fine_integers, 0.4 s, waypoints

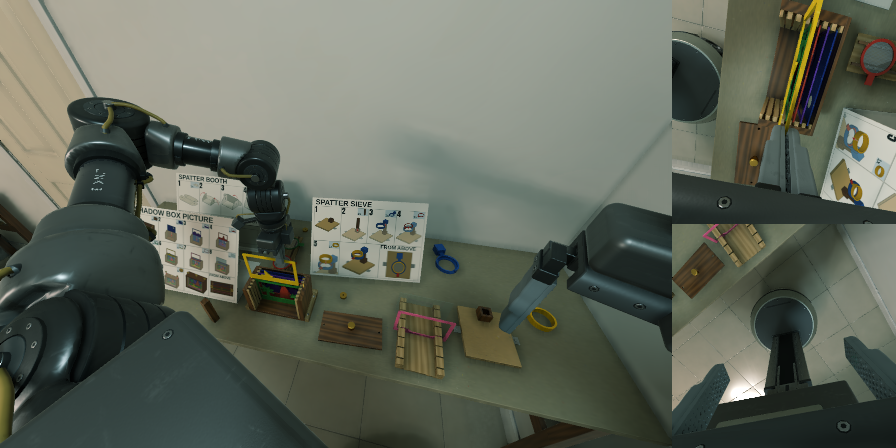R 309 -74 567, 0 0 -100, 0 -100 0, 110. L 408 445 260, 0 0 -100, 92 40 0, 1. Base. Head 36 40. Camera 120 49 779, 62 44 -65, 58 -81 0
30922,-7376,56711,-31410,31,6,11000,40755,44474,26047,17157,26305,15,122,0,0,0,6199,7012

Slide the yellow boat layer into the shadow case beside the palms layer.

30862,-7335,56724,-31413,28,-3,11000,40817,44454,19407,17121,26334,19,23,-4,0,-2,6193,7013
